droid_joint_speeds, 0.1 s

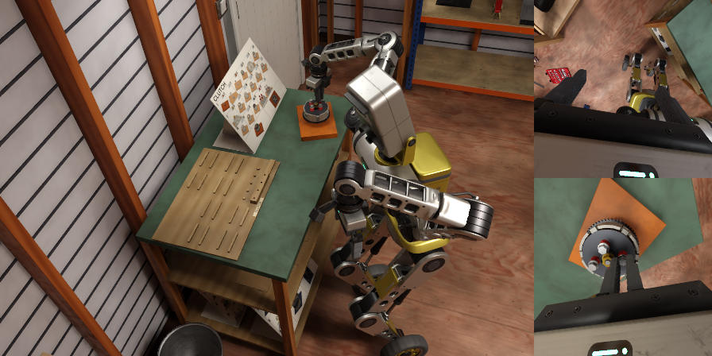R joints 58 139 -85 105 110 -69 17, 76 -611 129, 0 0 -100, -81 -59 0, 11. L joints 7 142 28 95 -31 109 -153, 283 287 466, 0 0 -100, 0 -100 0, 110. Torso joints 372. Base. Camera 550 980 1527, -9 -66 -75, -97 24 -10

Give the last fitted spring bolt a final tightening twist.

[-0.22, 0.02, 0.01, -0.01, 0.17, 0.16, 1.49, 0.94, 0.00, 0.00, 0.00, 0.00, 0.00, 0.00, 0.00, 0.00, 0.000, 0.000, 0.000, 0.00]
